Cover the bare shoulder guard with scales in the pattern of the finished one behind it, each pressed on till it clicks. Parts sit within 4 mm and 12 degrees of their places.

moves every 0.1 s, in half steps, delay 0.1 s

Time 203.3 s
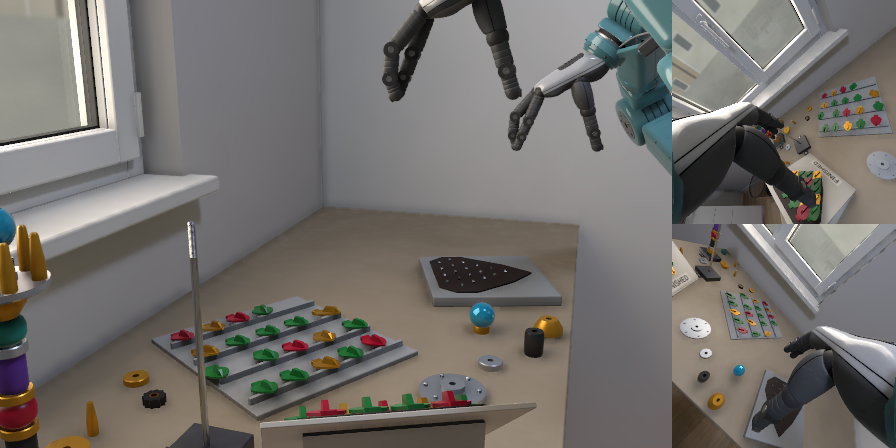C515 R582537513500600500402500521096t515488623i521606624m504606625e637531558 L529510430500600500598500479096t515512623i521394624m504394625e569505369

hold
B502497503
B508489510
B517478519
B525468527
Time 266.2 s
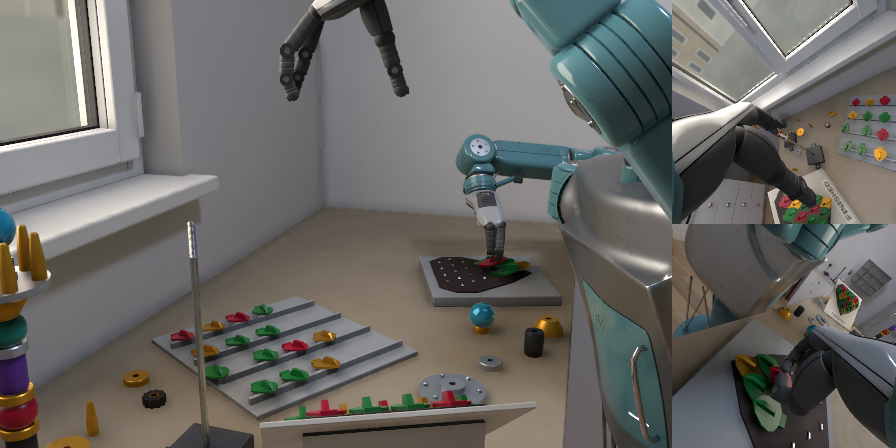C515 R575603566511599495491496401000t518536606i519552608m507544563e638564592 L501510440500600500600500506096t515512623i521394624m504394625e556505391

R500510500
R500508500
R500506500
R500504500
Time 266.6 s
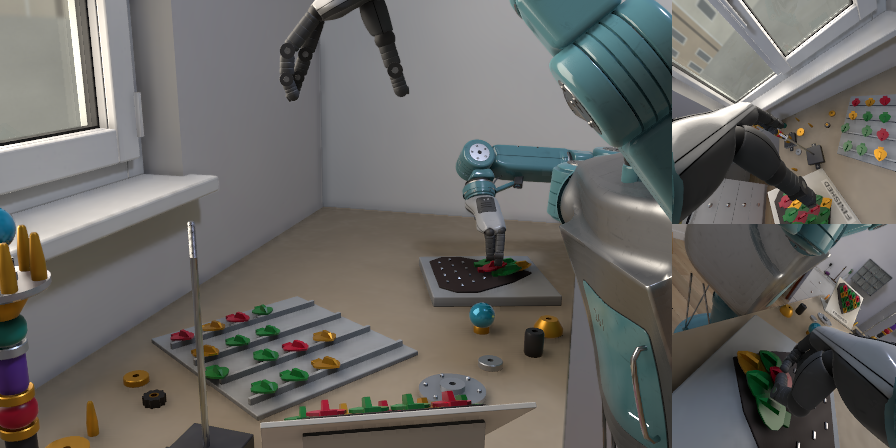C515 R575605566511599495490496401000t518536606i519552608m507544563e638564592 L501510440500600500600500506096t515512623i521394624m504394625e556505391

hold
hold
R500502500t500503499i501497499
R500504500t500501500i500499500
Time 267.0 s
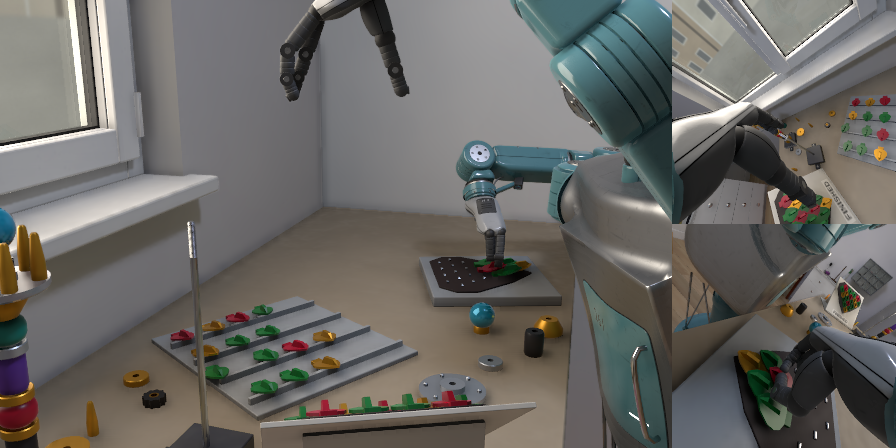C515 R575605566510599495490496401000t518536606i519552608m507544563e638564592 L501510440500600500600500506096t515512623i521394624m504394625e556505391

Rt500499500i500501500
Rt500498500i499502500
R500500500t500497500i500503500
R498498501498500501500t500496501i500503500
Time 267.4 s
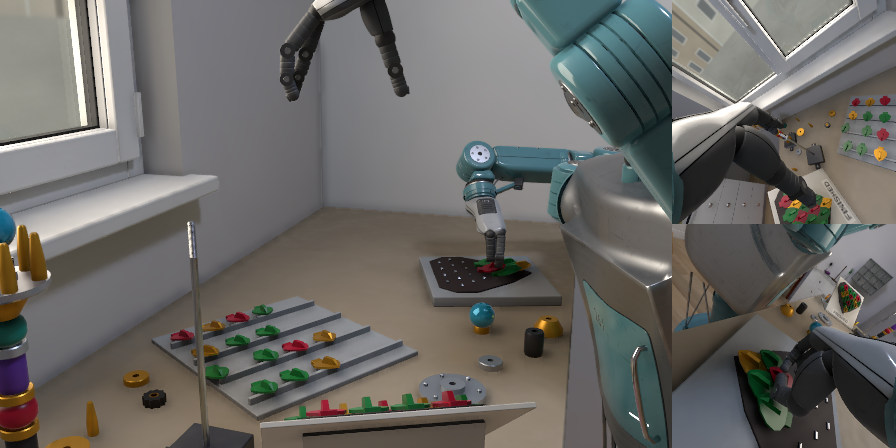C515 R575606566510599495490496401000t518535606i519553608m507544563e638564592 L501510440500600500600500506096t515512623i521394624m504394625e556505391

R490496502497500503500t500492501i499508500m500499504
R479496502495500504500t499492501m500499507
R468498495493498505500t499492501m499500509
R463502488494498507500t498493501m499500506
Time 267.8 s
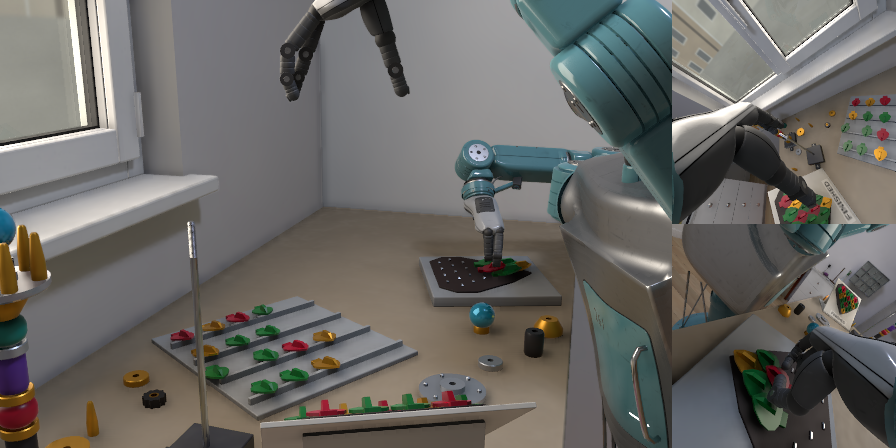C515 R573605566509599493490494401006t519531606i518561608m507543566e637564593 L501510440500600500600500506096t515512623i521394624m504394625e556505391

R473504485494498507500m500500504
R487506488494500507500t500503500m500500502
R495514493t500506500m500501502
R499520498e504508499
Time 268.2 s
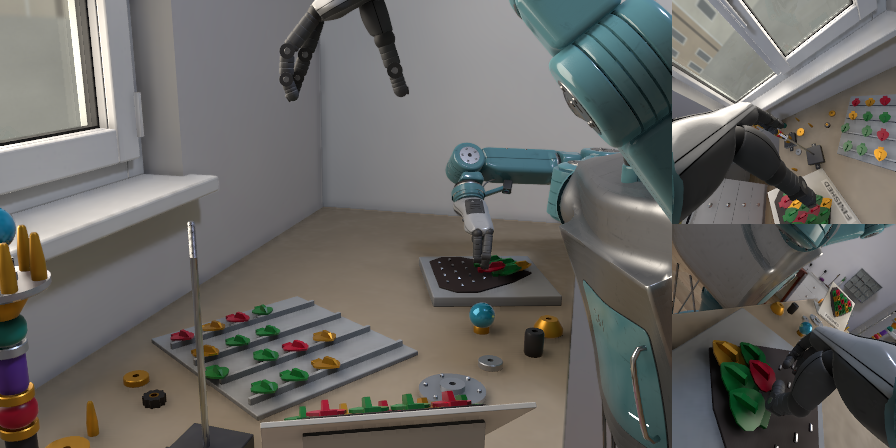C515 R567606563505599489492490401012t517526607i518562608m506543573e633564595 L501510440500600500600500506096t515512623i521394624m504394625e556505391

R500522500t500504500e502506499
R500526500t500503500e502504499
R499530498e502504499
R499532498
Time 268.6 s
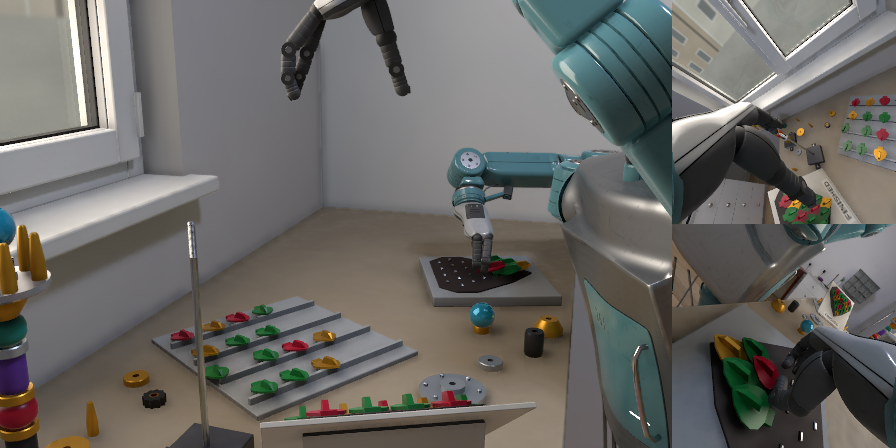C515 R567608564504599489492490401007t517532603i518563608m506544574e633565595 L502510440500600500600500506096t515512623i521394624m504394625e556505391

R500528496
Rt500499506
Rt500498507
Rt500497508
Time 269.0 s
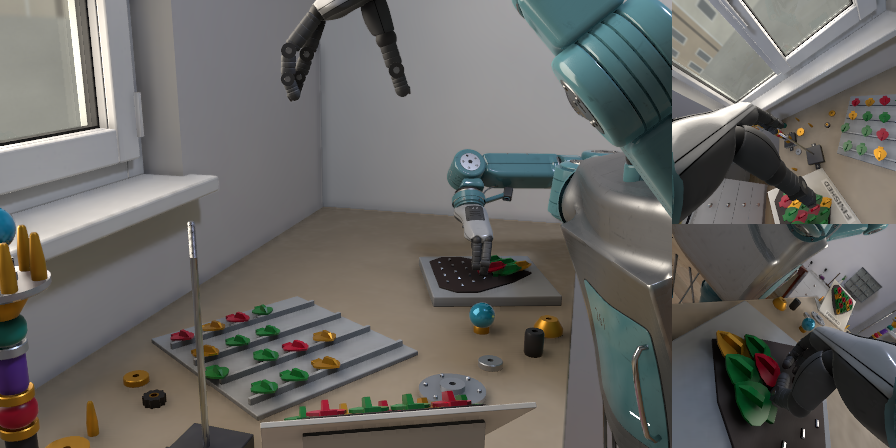C515 R567609564503599490492491401004t517534601i518563608m506544574e633565595 L501510440500600500600500506096t515512623i521394624m504394625e556505391

Rt500496508
R500512494t500492510i500502500
R500486494t500491511
R490458491497502499500t500490510
R475434490497508499500
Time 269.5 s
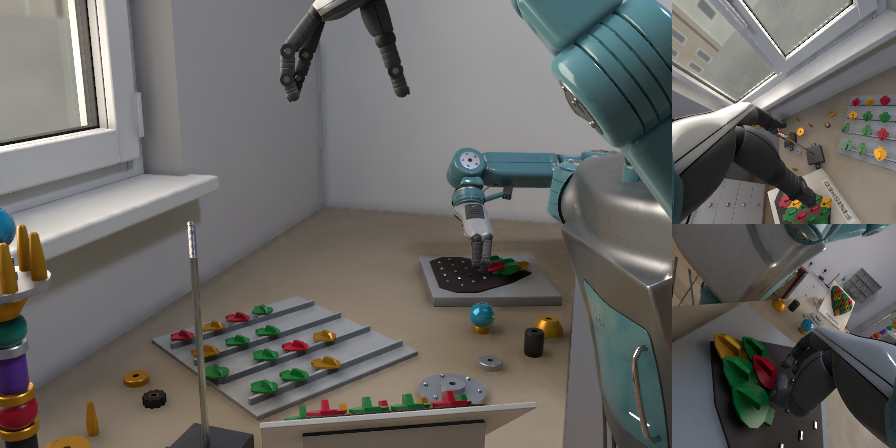C515 R567608564504599490492490401006t518533605i518563608m506544574e633565595 L501511440500600500600500506096t515512623i521394624m504394625e556505391

R449432483498516501500t500501498
R417454474498522501500t500504495e434492528
R397478467500528500500t500504495e419492529
R389492463500532500500e415488524
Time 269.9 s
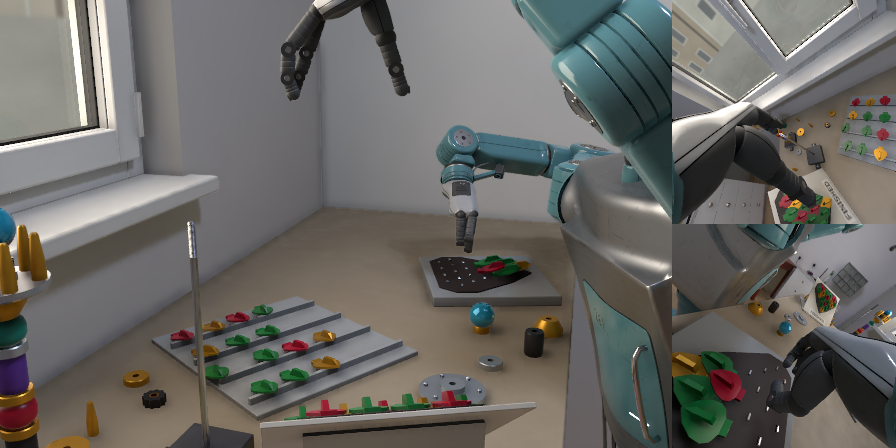C515 R557595560503599489482489402012t518527610i518564608m506544574e624563599 L501510440500600500600500506096t515512623i521394624m504394625e557505391

R389498463500534500500e413488519
R388500466501536502500t500501499
R388500466501538502500
R388500464501540502500
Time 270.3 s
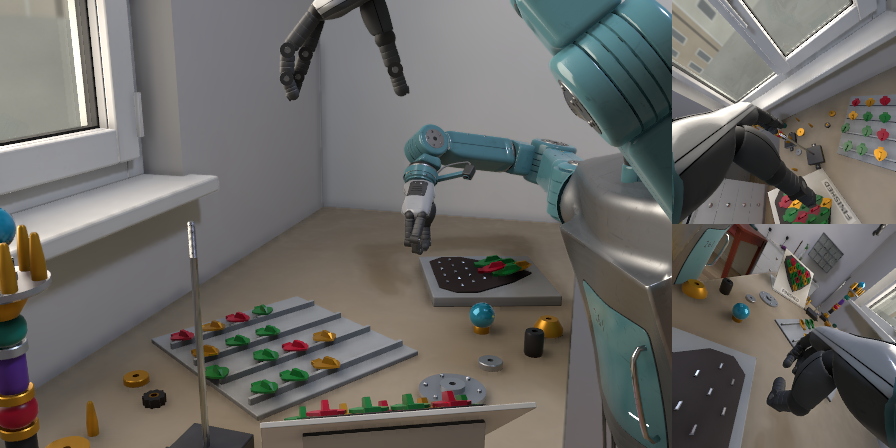C515 R534594553501599489459490409010t518529607i518564608m506544574e606561603 L501510440500600500600500506096t515512623i521394624m504394625e557505391

R388500464501540502500
R388500464501540502500
R388500466501540502500
R388500464501540502500
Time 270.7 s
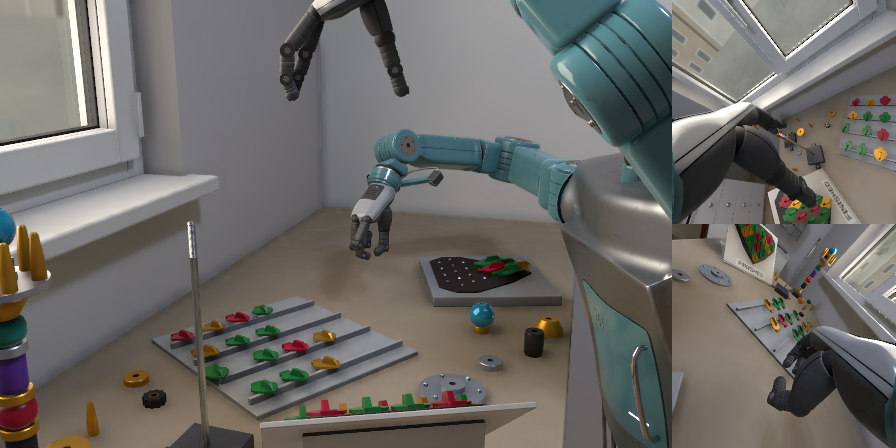C515 R510594545498599489436491424009t518530606i518564608m506544574e587559602 L501510440500600500600500506096t515512623i521394624m504394625e556505391

R388500464501538502500e408494473
R388500464503536503500
R388502466503536503500
R390510465501534502500
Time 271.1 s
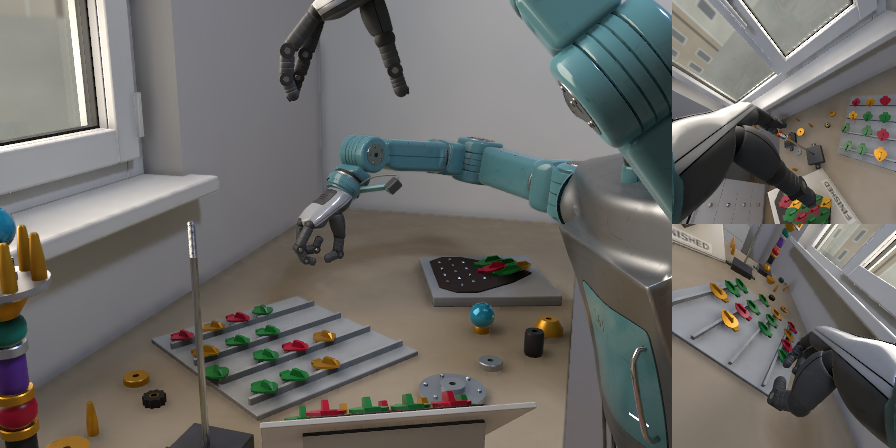C515 R487594538496599491418491443009t518530606i518564608m506544574e567558597 L501510440500600500600500506096t515512623i521394624m504394625e556505391

R400524470501530502500
R418542476503524501500
R445550485503518501500
R472548494501512502500e481510484
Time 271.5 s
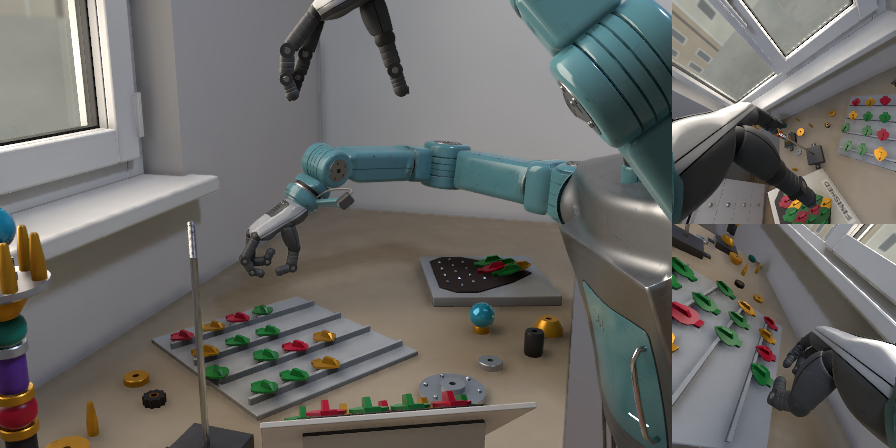C515 R467598531494600492408492462009t518530606i518564608m506544574e551559586 L501510440500600500600500506096t515512623i521394624m504394625e556505391

R489534500501508502500
R496516501
hold
hold
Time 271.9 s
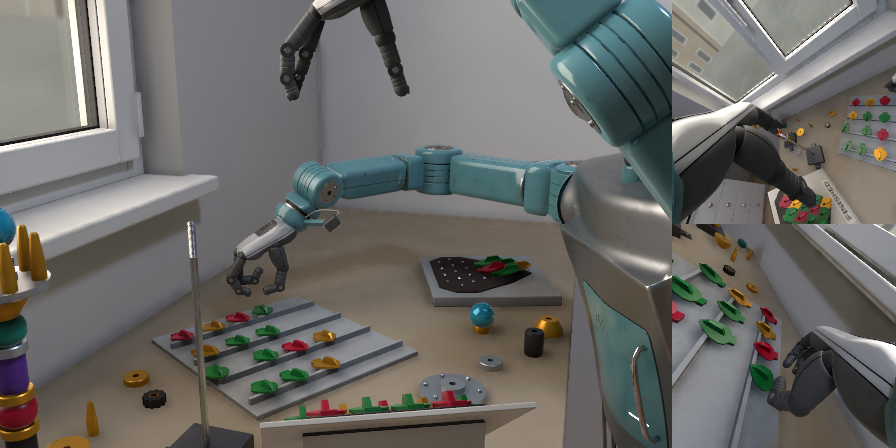C515 R463605530493600493406491467009t518530606i518564608m506544574e548560584 L501510440500600500600500506096t515512623i521394624m504394625e556505391

R500500500
R501502497t500502500i500497499
R508510486504500499500t500504500i500495500
R512518476507500497500i500495500
R513520473509500496500t500503500i501495500
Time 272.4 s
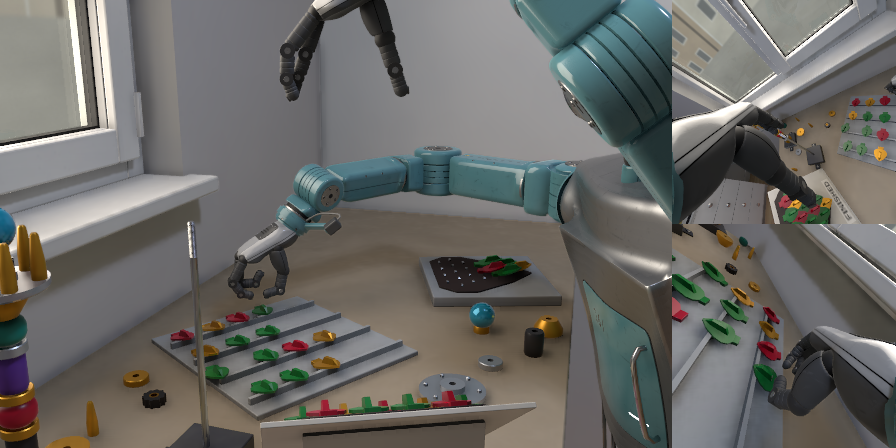C515 R464607528493600495406492467005t518532606i518561608m506544574e548561584 L501510440500600500600500506096t515512623i521394624m504394625e556505391

R509516479507500497500t500502500i501495500
R504510488t500502500i501495500
R502504495502500499500t500502500i500495500
Rt500503500i500495500
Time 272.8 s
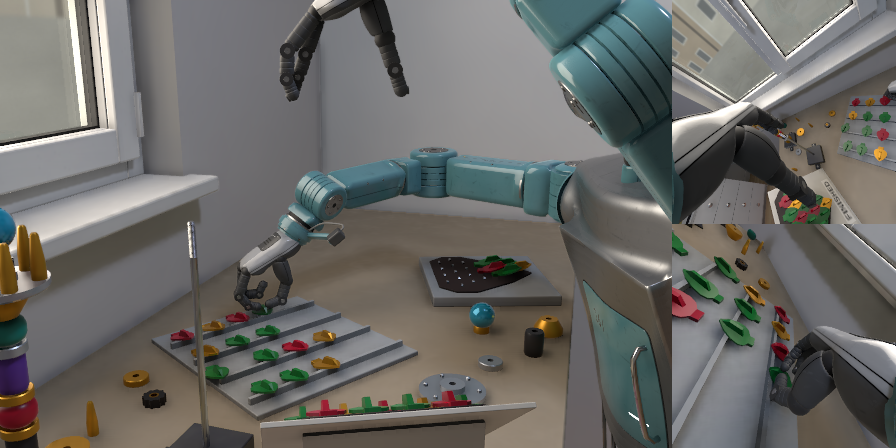C515 R465610525495600499406495467000t518535606i519555608m506544574e545561582 L501510440500600500600500506096t515512623i521394624m504394625e556505391

R500500500t500503500
Rt500499500i500499499
Rt501501498i501497497m500500499
Rt501503497i501495496m500500497
R500496500t501505497
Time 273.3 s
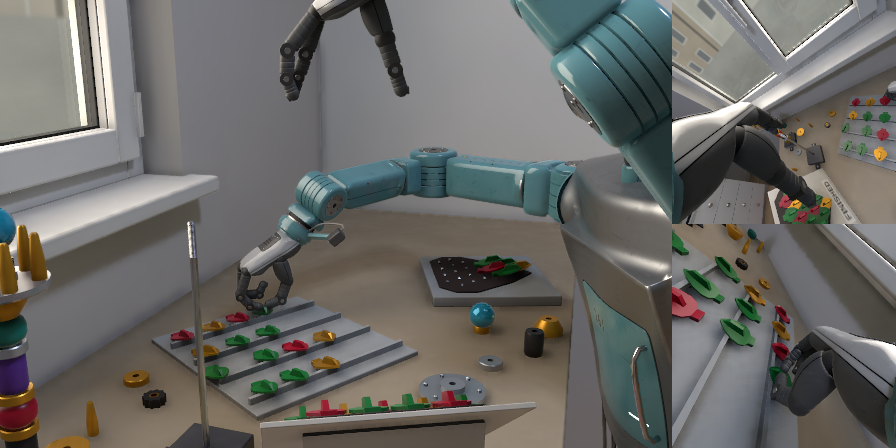C515 R465610525495600500406495467000t518536607i519553608m506544574e545561582 L501510440500600500600500506096t515512623i521394624m504394625e556505391

R500488500i501495498m500500497
R503472501500498500500t500506498m500500497
R507454502500494500500m500500497
R526442507499488498500i501495497m500500497
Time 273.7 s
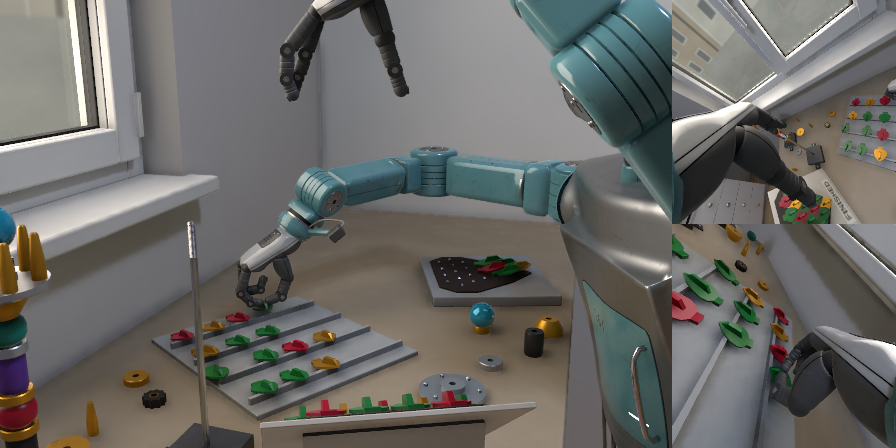C515 R466607525495600500406495467000t518536606i519552608m506544570e545560582 L501510440500600500600500506096t515512623i521394624m504394625e556505391

R551440517499482498500
R578454526499478496500m500500497e558482546
R595472530497474497500
R606488530497470497500m500500497
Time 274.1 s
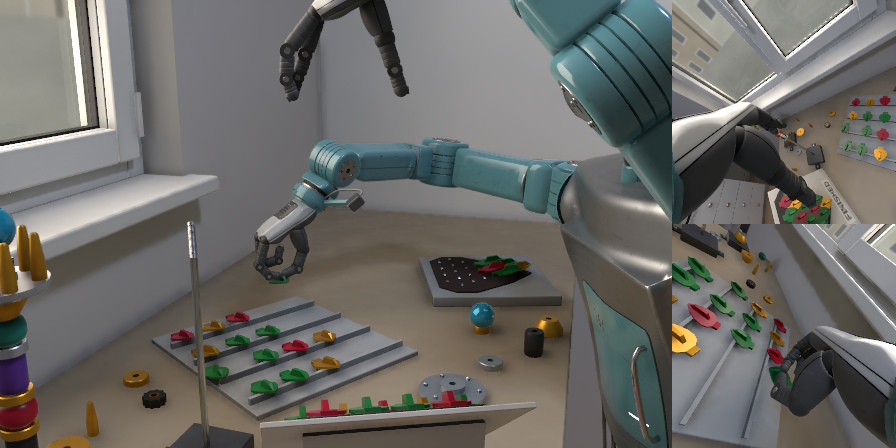C515 R475596528496600499410496456000t518536606i520553608m506544567e553557588 L501510440500600500600500506096t515512623i521394624m504394625e556505391

R609498533499468496500
R609500533499466496500
R609502533498464494500m500501498
R608502531496464495500
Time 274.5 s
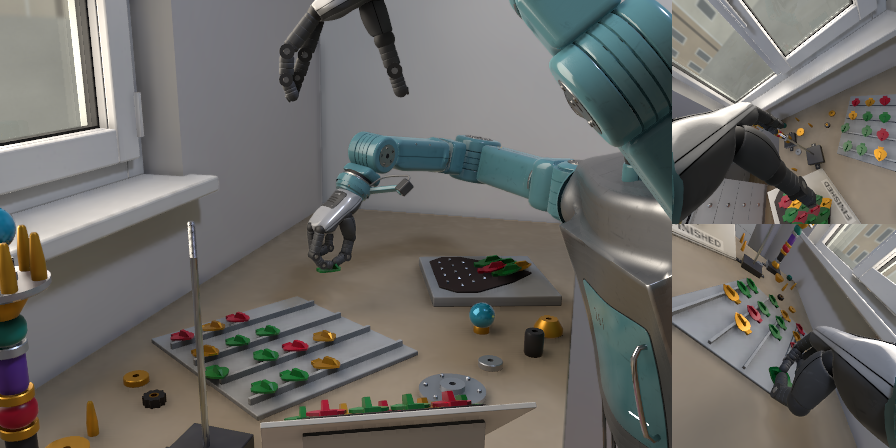C515 R498594535498600497422496437000t518536606i520553608m506544564e571558598 L501511440500600500600500506096t515512623i521394624m504394625e556505391

R608502531496464495500
R609500533498462494500
R609500533498462494500e590508510
R609502533498462494500e589514504
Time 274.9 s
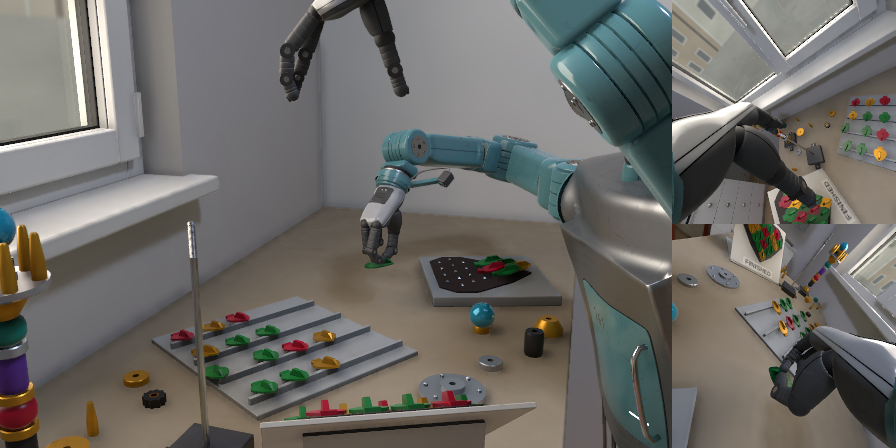C515 R520594541501600495441496419000t518536606i520553608m506545562e591559603 L501510440500600500600500506096t515512623i521394624m504394625e556505391

R609502533498464494500
R609500533498466494500
R608500531498466494500
R608502531498468494500e585518480
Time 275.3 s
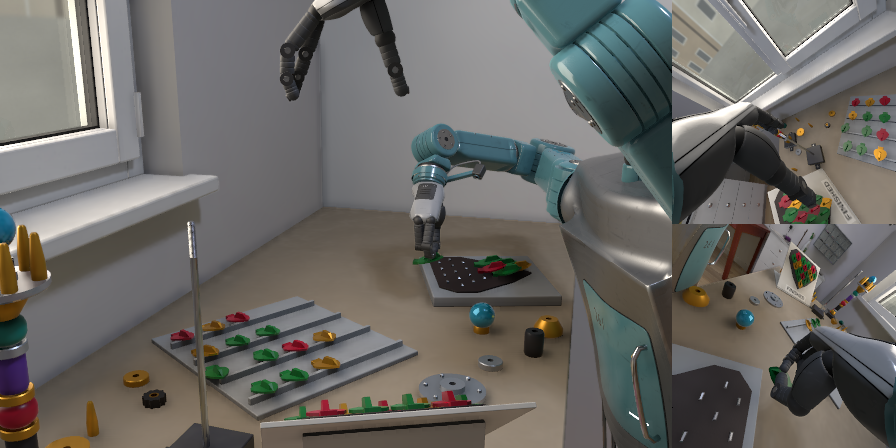C515 R540594547505600494460496408000t518536606i520553608m506545562e610562602 L501510440500600500600500506096t515512623i521394624m504394625e556505391

R609502533498470494500e584520474
R602506531499474496500e580522469
R590510528499478496500
R567518519499484496500
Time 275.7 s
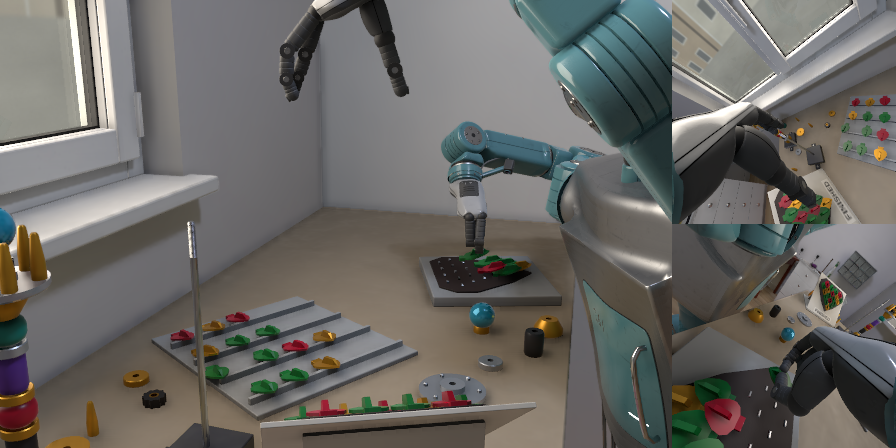C515 R565595554508599494483495402000t518536606i520553608m506545562e628566597 L501510440500600500600500506096t515512623i521394624m504394625e556505391

R537528512
R515526505
R505514502
hold
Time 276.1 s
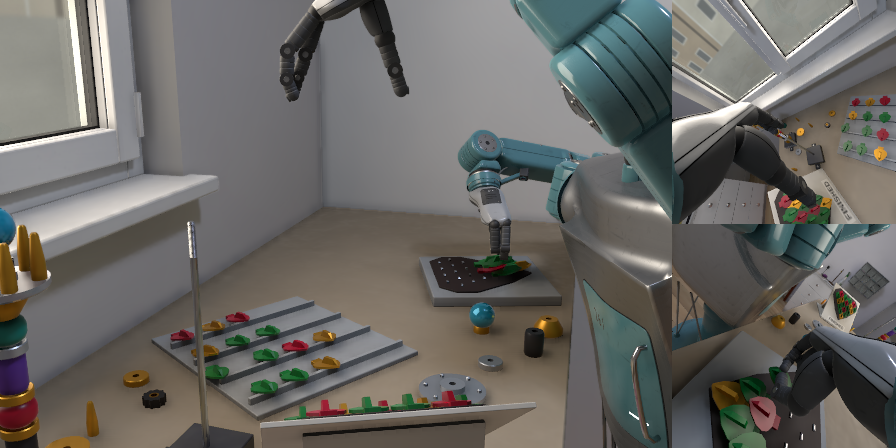C515 R574599557510599494490495401000t518536606i520553608m506545562e637567593 L501510440500600500600500506096t515512623i521394624m504394625e556505391

R500500500500498500500
hold
hold
R498508501501500504500
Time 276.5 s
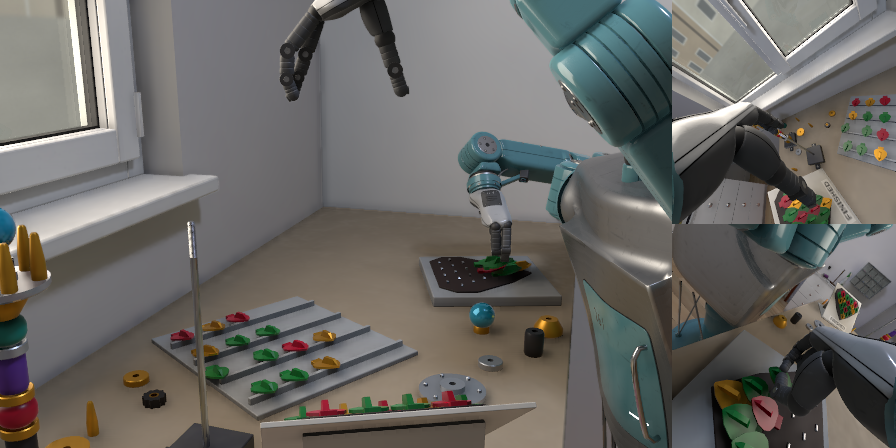C515 R575600557510599494491495401000t518536606i520553608m506545562e637567593 L501510440500600500600500506096t515512623i521394624m504394625e556505391

R496518501502500506500
R498520501
R500516500
R501512502
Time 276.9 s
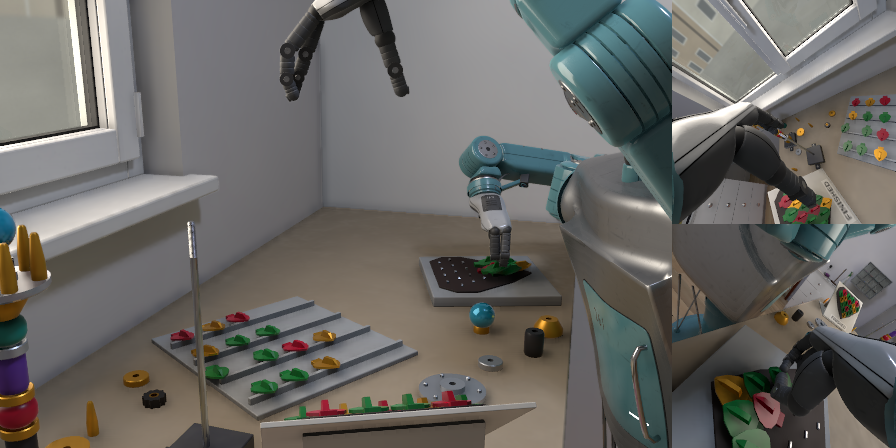C515 R574602557508600495491495400000t518536606i520553608m506545562e638568592 L501510440500600500600500506096t515512623i521394624m504394625e556505391

R501510502
R500508500
R500508500
hold
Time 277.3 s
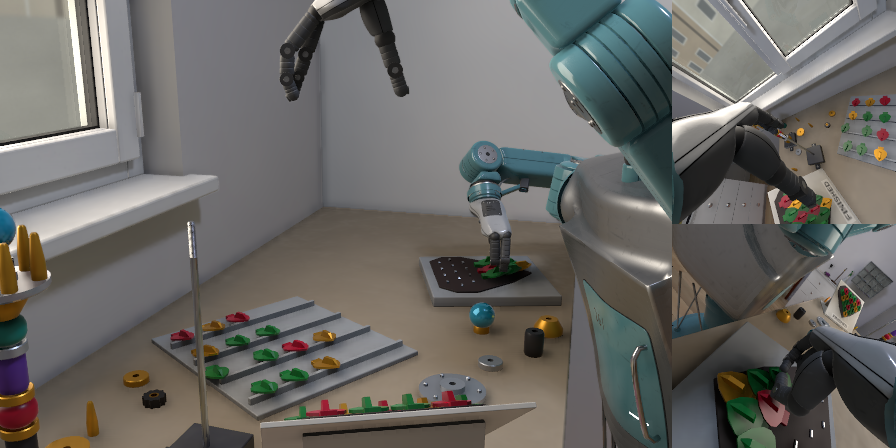C515 R574605557508600495491495400000t518536606i520553608m506545562e638568592 L501510440500600500600500506096t515512623i521394624m504394625e556505391

hold
R500502500t501504498i500496498
R500504500t500501499i500499499
Rt500499500i500501500
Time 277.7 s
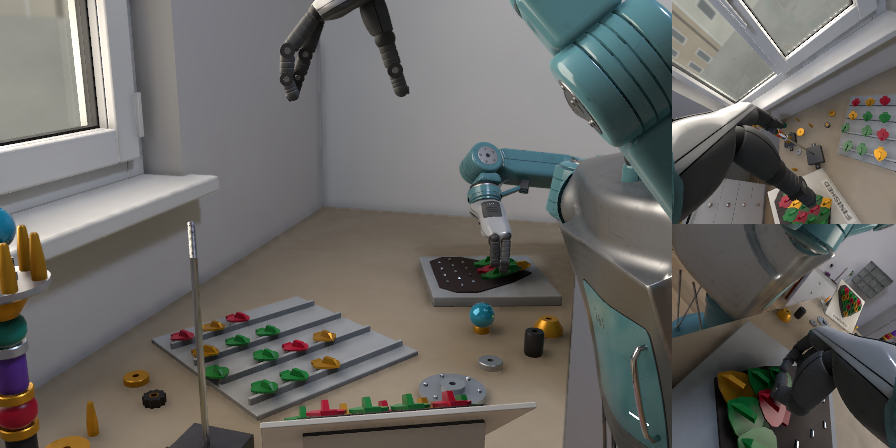C515 R574605557508600495491496400000t518536606i519553608m506545562e638568592 L501510440500600500600500506096t515512623i521394624m504394625e556505391

hold
R500502500t500497500i500502500
R498500501t500496500i500503500e498508501
R490498502498500501500t500493502i499508500m500499502
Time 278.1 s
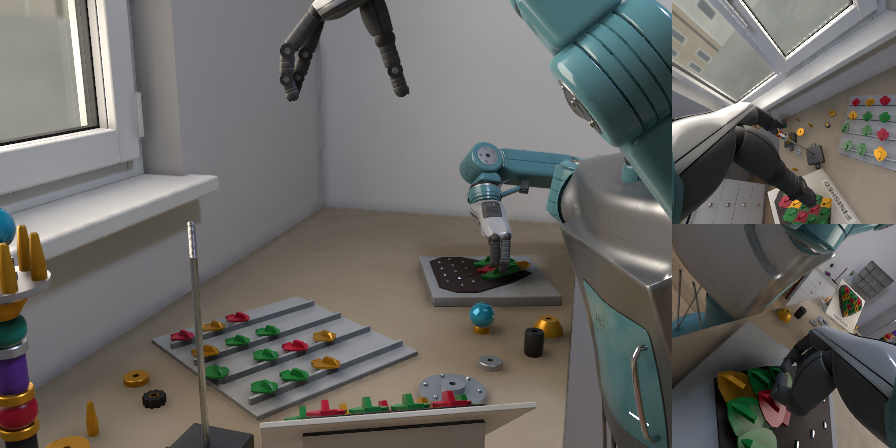C515 R574605557508600495491496400000t518536606i519554608m506545562e638568592 L501510440500600500600500506096t515512623i521394624m504394625e556505391

R479496502494500502500t500492501m500499506
R469500493493500505500t499492501
R466504483493500505500t499497500m500500506
R474504482494500502500t500501500m500500506
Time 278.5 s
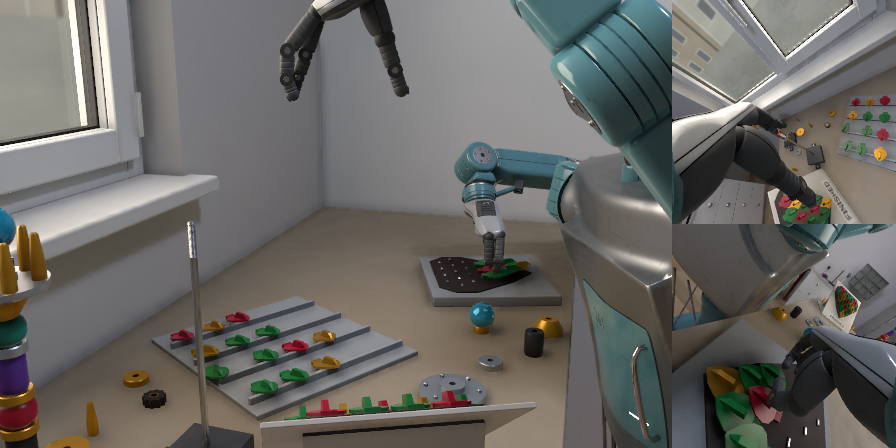C515 R571605557506600493491493401010t518528606i518562608m506544567e635568593 L501510440500600500600500506096t515512623i521394624m504394625e556505391

R486506486494500502500t500504500m500500505
R497512493t500504500
R501520497m500500502
R500524500
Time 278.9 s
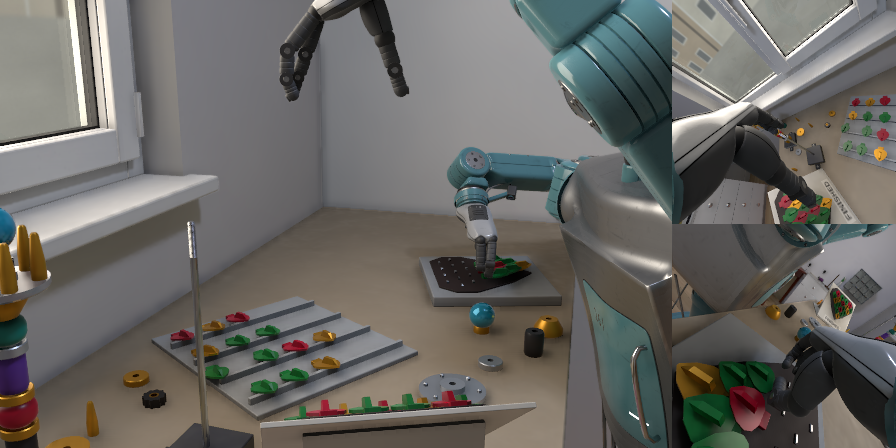C515 R567606554505599489492490401008t517530607i518562608m506544573e632568595 L501510440500600500600500506096t515512623i521394624m504394625e556505391

R500526500
R500528500
R499530498t500500503
hold
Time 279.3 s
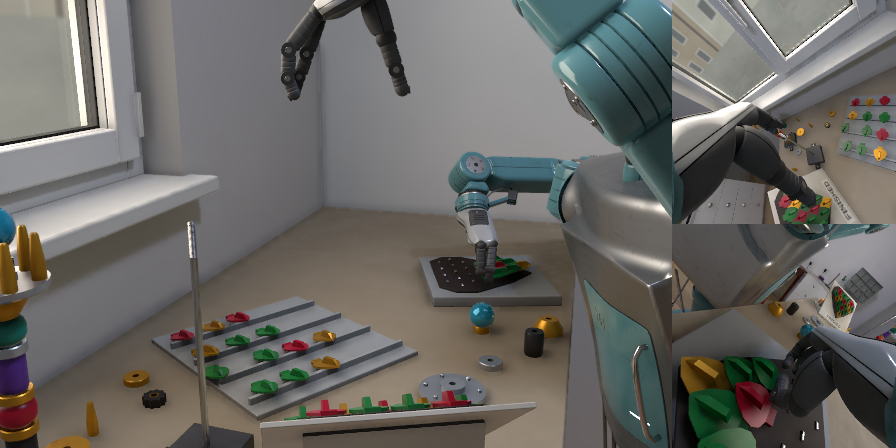C515 R567608554504599490491490401005t517533602i518562608m506544574e632568595 L501510440500600500600500506096t515512623i521394624m504394625e556505391

Rt500498506
Rt500496507
Rt500495508
Rt500494509
R500512496t500491511i499502500e499510498
R500490496t499489511
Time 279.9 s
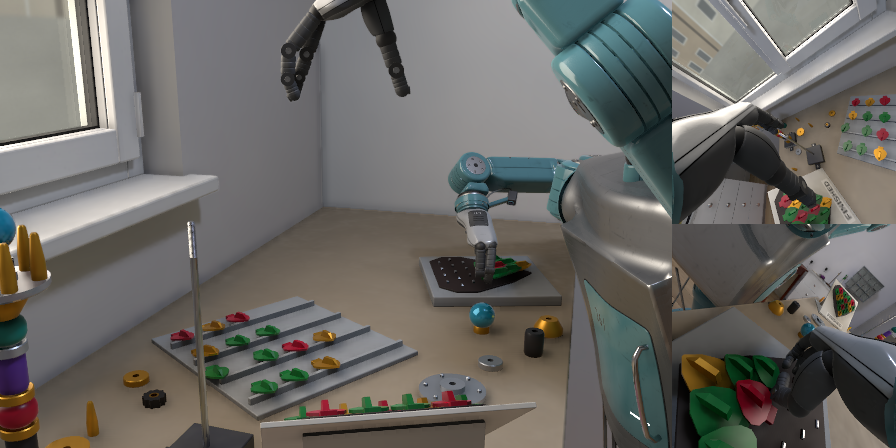C515 R567609554504599491491491401003t518535601i518562608m506544574e632568595 L501510440500600500600500506096t515512623i521394624m504394625e556505391

R495464493497502499500t500488510
R488440490498506501500
R470434477498512501500t500500499
R444452460498520501500t500505495
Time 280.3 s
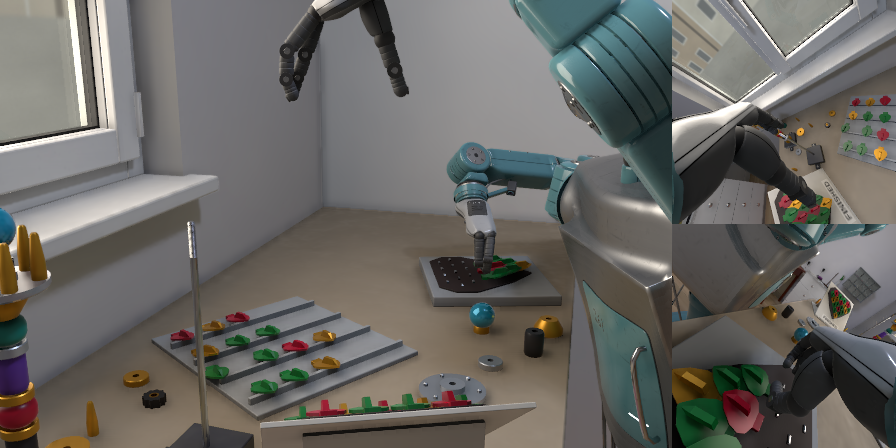C515 R566602553504599490489490401015t517524612i518564608m506544574e630568596 L501510440500600500600500506096t515512623i521394624m504394625e556505391

R424472448500526500500t500506495e427486528
R418488444500528500500e422484526
R416496442500532500500t500502498e418482521
R416500442498534501500
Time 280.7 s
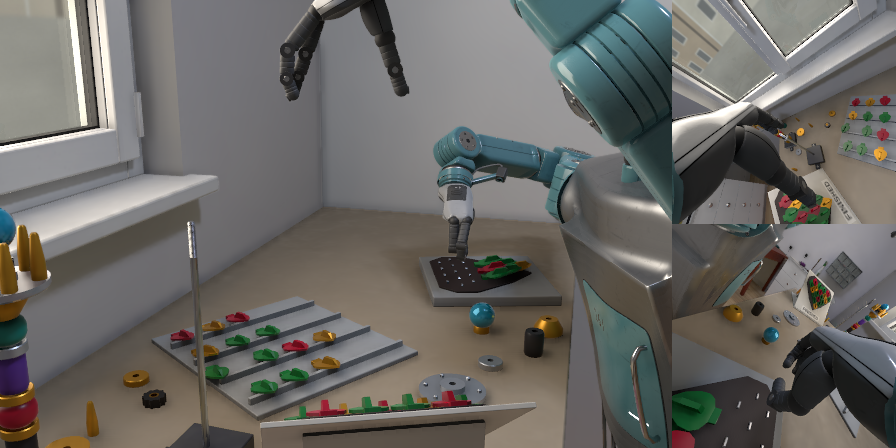C515 R552594543502599490473491404010t517529607i518564608m506544574e617565601 L501510440500600500600500506096t515512623i521394624m504394625e557505391

R416500442499536503500
R416500442501536502500
R416500442501538502500
R416500442501538502500
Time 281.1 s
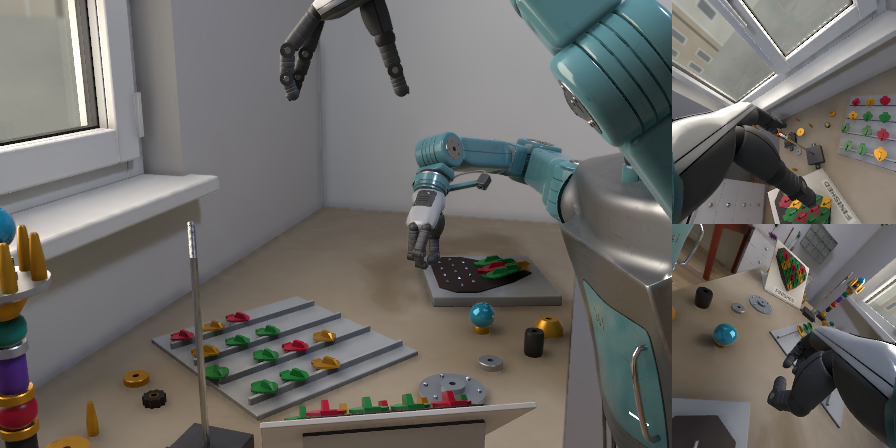C515 R534594531500599490451491414009t517530606i518564608m506544574e598560603 L501510440500600500600500506096t515512623i521394624m504394625e556505391

R416500442501538502500
R415500441501538502500
R415502441501536502500
R414502443501536504500e398484458
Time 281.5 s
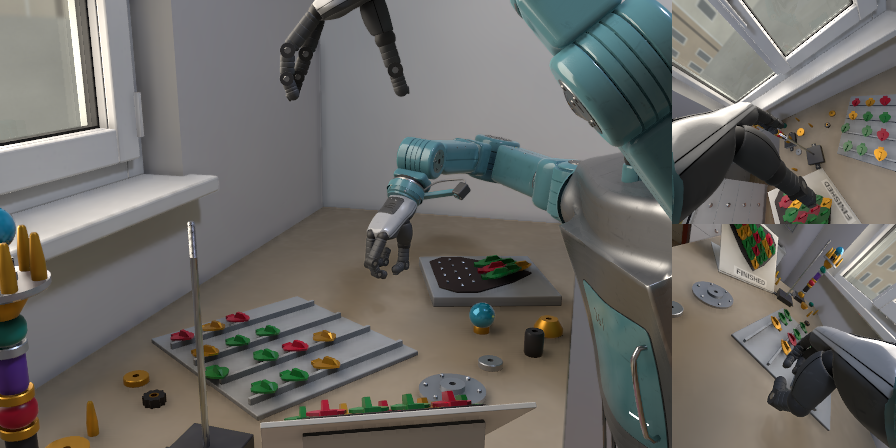C515 R517594519498600491429492430009t517530606i518564608m506544574e576558600 L501510440500600500600500506096t515512623i521394624m504394625e556505391

R415506445501534504500
R416512444501532502500
R425526450501528502500
R440540461501524502500
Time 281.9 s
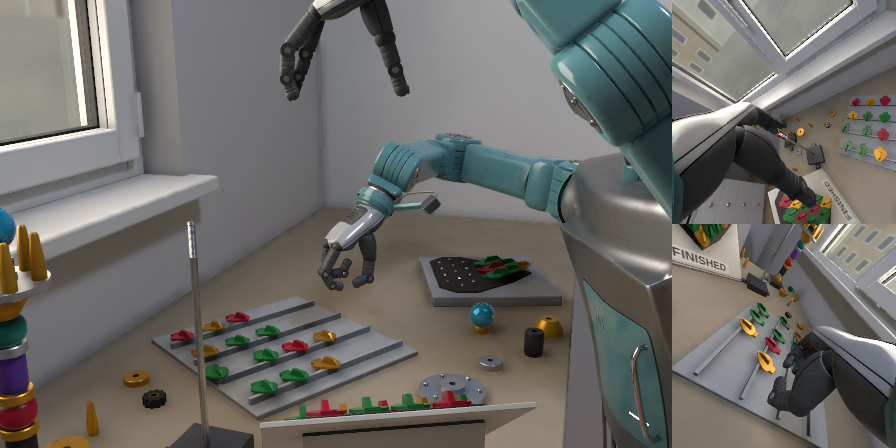C515 R499596507495600492415492448009t517530606i518564608m506544574e555556589 L501510440500600500600500506096t515512623i521394624m504394625e557505391

R460546475501518502500
R479542489501512502500
R492530497501506502500
R498516501
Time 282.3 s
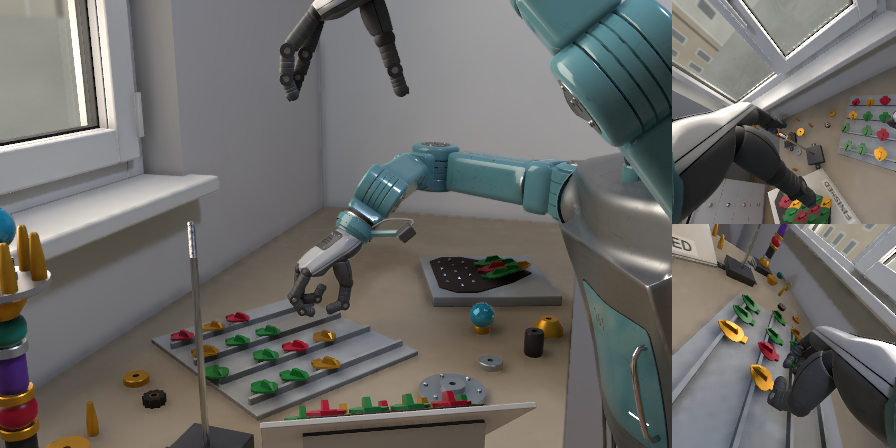C515 R490604501494600493409492460009t517530606i518564608m506544574e546559582 L501510440500600500600500506096t515512623i521394624m504394625e556505391

hold
hold
hold
R504508488499500498500t500504500i501494499e493496494
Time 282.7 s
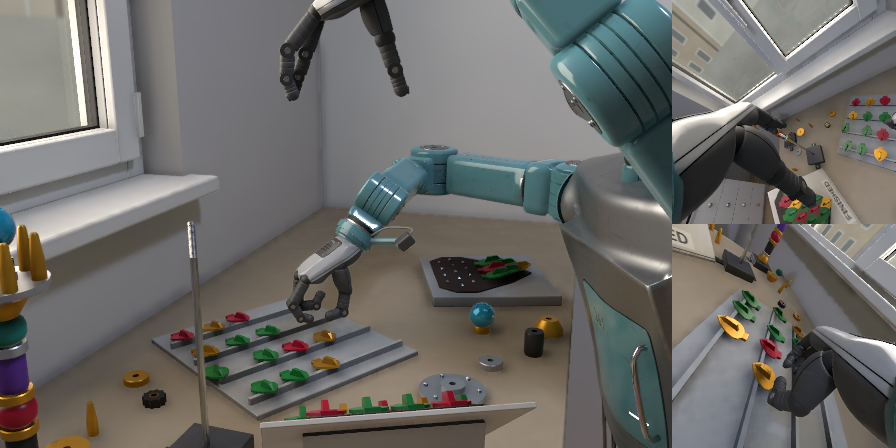C515 R490606501493600493409491460009t517530606i518564608m506544574e545560582 L501510440500600500600500506096t515512623i521394624m504394625e556505391

R508516477499500496500
R510518475499500496500i501495500
R508516482499500496500t500502500i500495500
R505510490t500502500i500495500
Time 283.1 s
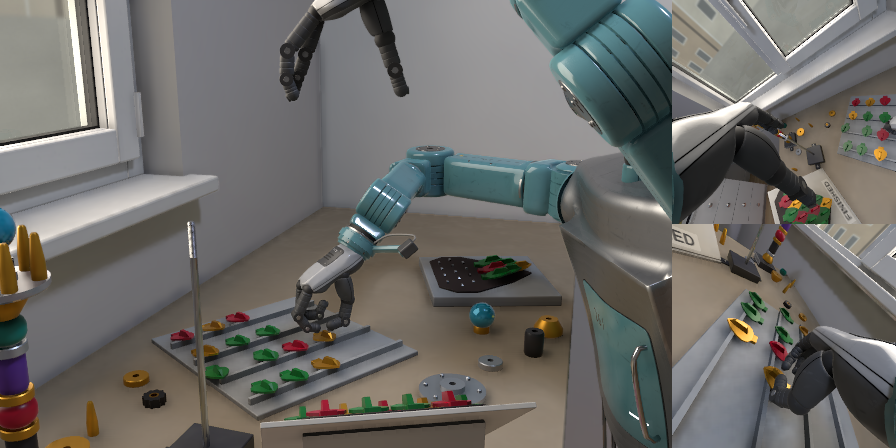C515 R492609497495600493408493461002t517534606i519558608m506544574e543560580 L501510440500600500600500506096t515512623i521394624m504394625e556505391

R503504497t500502500i500495500
R502502499t500503500i500495500
Rt500503500i500496500
Rt500499500i500499500
